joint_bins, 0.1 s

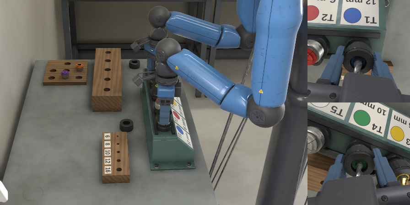R joints -5 -13 121 0 -108 144, 344 -193 159, 0 0 -100, -66 75 0, 49. L joints -34 -12 120 0 -108 -146, 310 60 159, 0 0 -100, -1 100 0, 49. Torso joints 837. Base. Camera 322 1205 947, 2 -84 -54, -100 -4 4

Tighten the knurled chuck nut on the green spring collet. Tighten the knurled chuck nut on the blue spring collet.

128 128 128 128 127 151 161 128 128 128 128 128 108 174 128 128 128 128
